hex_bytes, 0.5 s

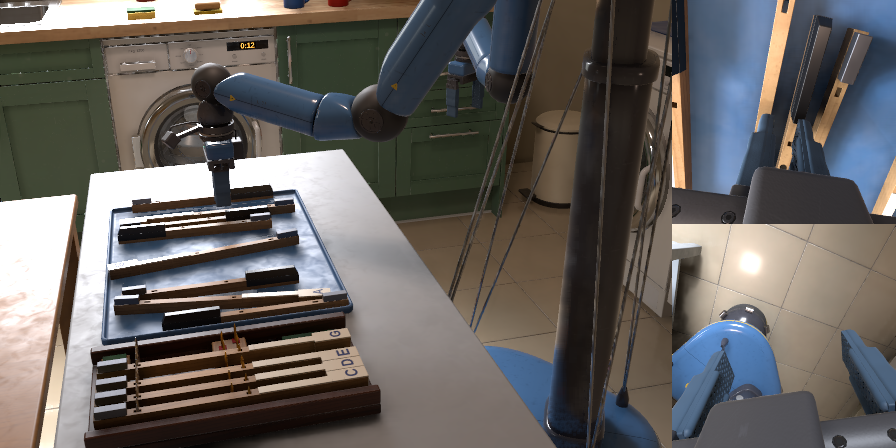R 319 603 1985, 0 100 0, 71 0 70, 94. L -232 599 1414, 0 100 -1, 24 -1 -97, 18. Base. Camera 658, -1 42 91, 100 2 0

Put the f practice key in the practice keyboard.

8008008008008008000008247268287F77F5859CE2800800800
